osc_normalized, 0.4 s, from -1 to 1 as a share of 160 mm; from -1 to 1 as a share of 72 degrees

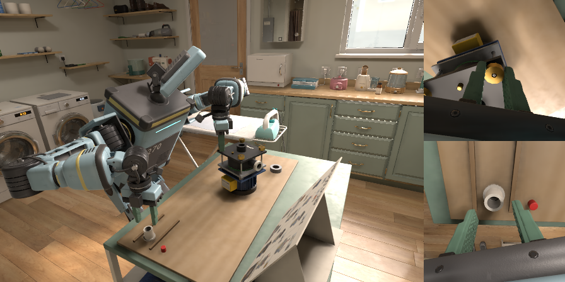R 390 -398 91, 0 0 -100, 96 28 0, 48. L 455 -18 200, 0 1 -100, -59 81 1, 24. Base. Camera 931 -845 633, -49 78 -39, 86 52 -5

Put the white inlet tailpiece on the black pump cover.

[0.000, 0.000, 0.000, 0.000, 0.000, 0.000, 0.13, -0.006, -0.001, -0.003, 0.001, 0.001, -0.477, 0.80, 0.000, 0.000, 0.000]
